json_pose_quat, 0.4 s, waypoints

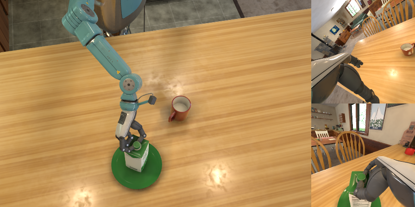R 600 -666 191, 61 -13 -78, -20 -98 1, 12, tips 19 28 106, 18 65 108, 6 45 62. L 465 -75 397, 0 0 -100, -100 0 0, 96, tips 15 12 123, 21 -106 124, 4 -106 125. Camera 819 -988 1246, -21 42 -88, 84 53 5
{"right": {"position": [0.600, -0.666, 0.191], "rotation": [0.037, 0.940, -0.095, 0.326], "gripper": 0.012, "thumb": [0.019, 0.028, 0.106], "index": [0.018, 0.065, 0.108], "middle": [0.006, 0.045, 0.062]}, "left": {"position": [0.465, -0.075, 0.397], "rotation": [0.001, 0.707, -0.707, 0.001], "gripper": 0.096, "thumb": [0.015, 0.012, 0.123], "index": [0.021, -0.106, 0.124], "middle": [0.004, -0.106, 0.125]}}

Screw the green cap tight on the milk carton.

{"right": {"position": [0.599, -0.670, 0.190], "rotation": [0.037, 0.941, -0.099, 0.320], "gripper": 0.016, "thumb": [0.019, 0.025, 0.107], "index": [0.018, 0.067, 0.108]}, "left": {"position": [0.467, -0.077, 0.397], "rotation": [0.001, 0.707, -0.707, 0.000]}}
